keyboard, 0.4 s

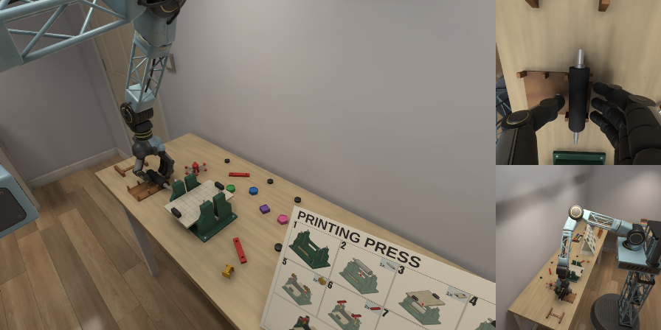R -400 596 824, 0 100 0, 69 0 72, 47, tips 0 -37 175, 30 34 178, 0 34 178, -30 34 178. Base. Camera 640, -2 56 83, 100 3 0

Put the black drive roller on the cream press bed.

> a1 f6 x17 thumb 0 9 0 index 0 -7 0 middle 0 -7 0 ring 0 -8 0
